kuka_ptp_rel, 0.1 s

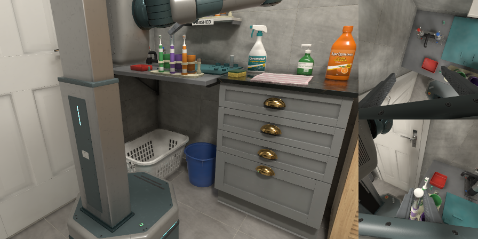R joints 103 48 -92 125 -45 49 -44, 417 -22 1107, -26 75 -61, 95 32 0, 26. L joints 158 28 -128 95 130 -103 70, 498 262 1335, 7 31 -95, 42 -87 -25, 128. Torso joints 666. Base. Camera -654 -836 1093, 76 55 -35, 58 -81 -1

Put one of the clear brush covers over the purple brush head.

R: PTP_REL {A1 -0.11, A2 0.01, A3 -0.86, A4 0.22, A5 -0.29, A6 -0.67, A7 -0.47}
R: GRIP(22.5)
L: PTP_REL {A1 0.00, A2 -0.02, A3 0.01, A4 -0.07, A5 0.01, A6 -0.04, A7 -0.04}
